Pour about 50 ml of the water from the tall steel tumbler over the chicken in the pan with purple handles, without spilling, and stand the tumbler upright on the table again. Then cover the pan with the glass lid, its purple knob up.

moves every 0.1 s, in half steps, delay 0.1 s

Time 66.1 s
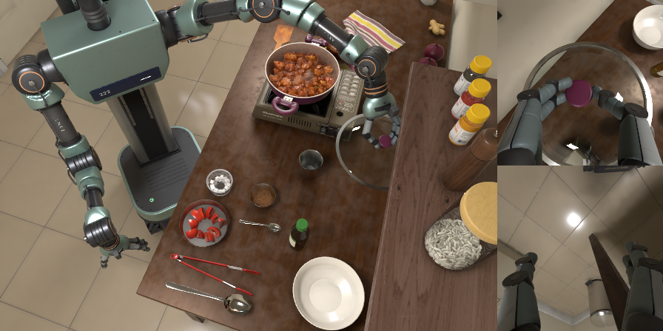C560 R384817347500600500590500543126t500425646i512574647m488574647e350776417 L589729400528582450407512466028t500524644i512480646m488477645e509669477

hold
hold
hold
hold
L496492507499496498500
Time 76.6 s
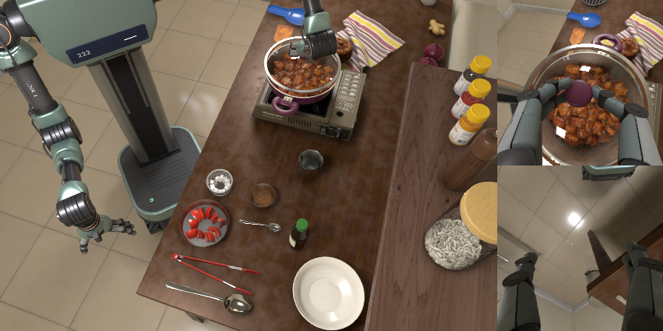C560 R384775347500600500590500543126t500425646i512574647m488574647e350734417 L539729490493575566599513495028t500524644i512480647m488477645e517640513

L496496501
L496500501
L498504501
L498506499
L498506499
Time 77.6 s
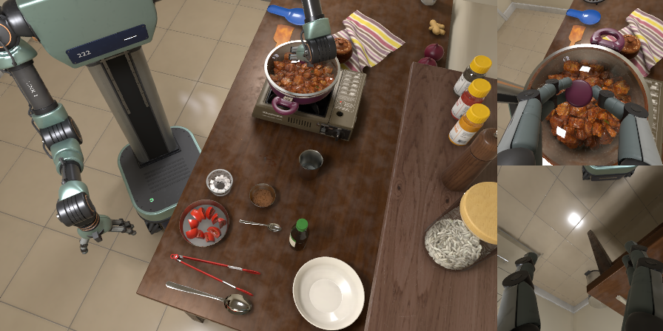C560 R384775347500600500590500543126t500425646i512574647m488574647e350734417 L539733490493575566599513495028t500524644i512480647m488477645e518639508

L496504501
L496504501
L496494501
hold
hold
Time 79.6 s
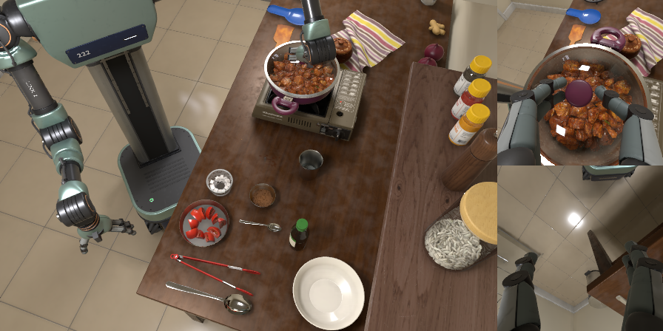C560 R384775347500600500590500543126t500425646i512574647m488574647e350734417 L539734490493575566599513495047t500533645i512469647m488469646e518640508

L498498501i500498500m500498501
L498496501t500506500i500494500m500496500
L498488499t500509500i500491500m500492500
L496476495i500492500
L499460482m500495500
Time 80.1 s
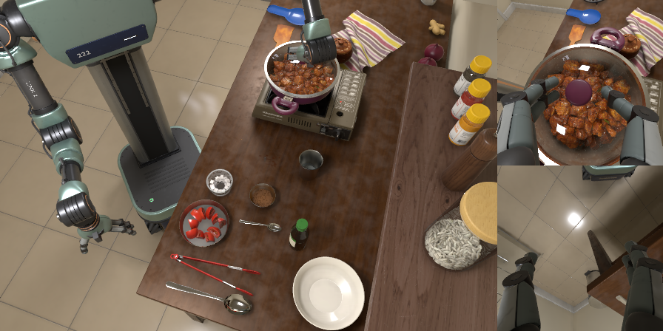C560 R384775347500600500590500543126t500425646i512574647m488574647e350734417 L539733489493575566599513495066t500542645i512459647m488459647e518639508

L501448466
L503442451
L503440443
L502448446
L502458454
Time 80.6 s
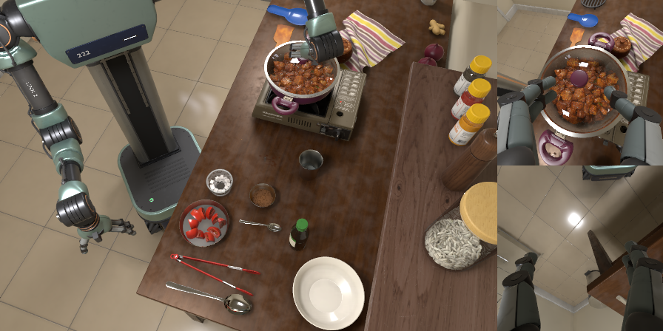C560 R384775347500600500590500543126t500425646i512574647m488574647e350734417 L541718476493575566599513495071t500545645i512456647m488456647e512627494

L500472471
L500482484
L498492494
hold
hold
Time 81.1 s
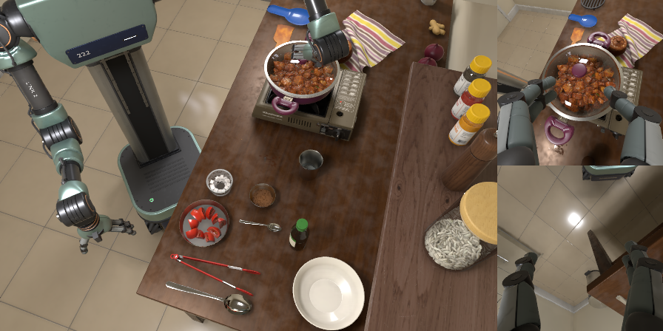C560 R384775347500600500590500543126t500425646i512574647m488574647e350734417 L541714471493575566599513495071t500545645i512456647m488456647e510624488

hold
hold
hold
L499498502
hold
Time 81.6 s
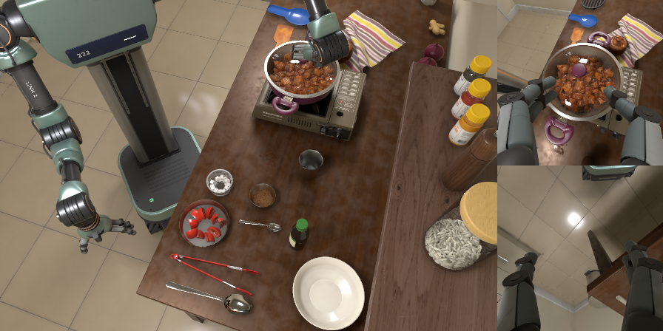C560 R384775347500600500590500543126t500425646i512574647m488574647e350734417 L541714471493575566599513495071t500545645i512456647m488456647e510624488

hold
hold
hold
hold
hold
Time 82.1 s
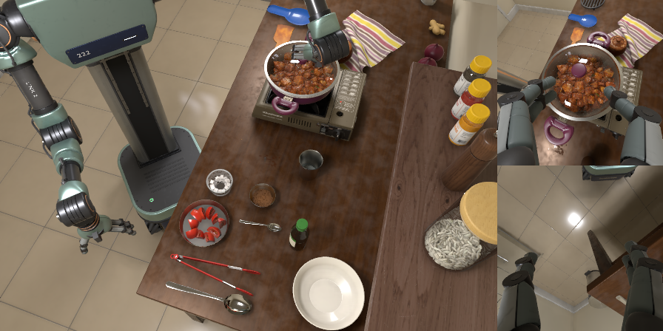C560 R384775347500600500590500543126t500425646i512574647m488574647e350734417 L541714471493575566599513495071t500545645i512456647m488456647e510624488

hold
hold
hold
hold
hold
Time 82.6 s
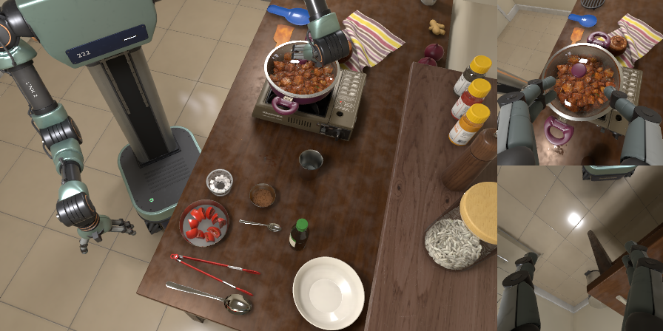C560 R384775347500600500590500543126t500425646i512574647m488574647e350734417 L541714471493575566599513495071t500545645i512456647m488456647e510624488

hold
hold
hold
hold
hold
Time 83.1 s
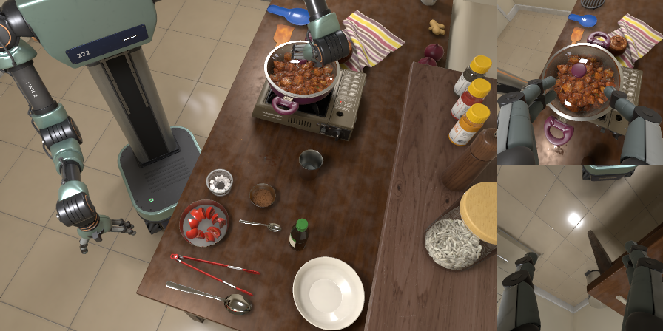C560 R384775347500600500590500543126t500425646i512574647m488574647e350734417 L541714471493575566599513495071t500545645i512456647m488456647e510624488

done
